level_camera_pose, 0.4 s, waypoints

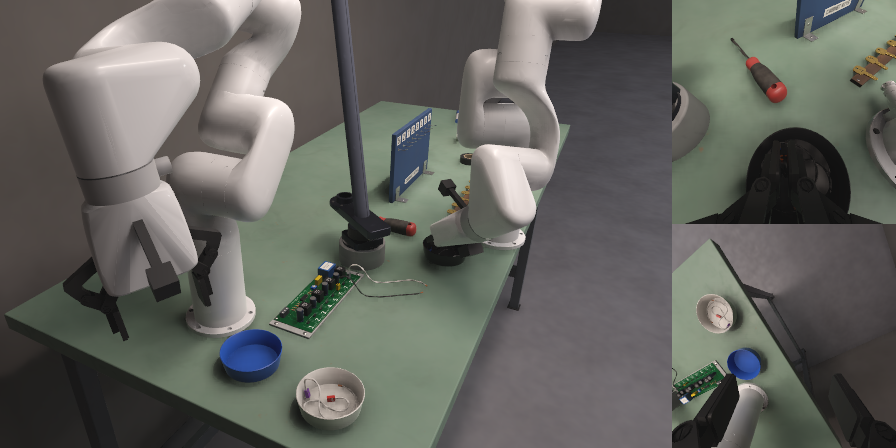R -202 367 486, 13 99 -3, -85 9 -52, 89. L 225 549 972, -29 64 71, 93 0 37, 7. Camera 594, 0 47 89, 100 0 0
R449592371513599497415509448089 L556637493471564571593500537007

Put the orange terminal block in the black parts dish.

L556638493471564571593500537000
